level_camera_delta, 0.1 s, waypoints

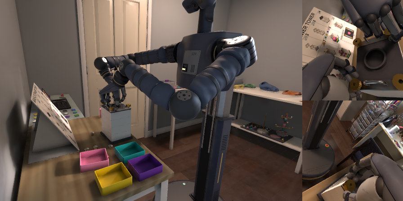R -177 246 908, 0 100 -1, 89 0 -45, 25, tips 15 27 124, 24 66 125, 6 66 125, -10 41 60, -22 41 54. L -180 247 760, 0 100 0, 89 -1 -46, 25, tips 15 -27 124, 24 -67 125, 6 -67 125, -10 -40 62, -21 -39 55. Base. Camera 437, 1 26 97, 100 -3 0

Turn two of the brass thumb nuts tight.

R500500499501444501496t500501500i500499500m500499500r500499506l501499506 L499500501500444500493t501493498i499503499m500502499r500500503l500500503 B500500501
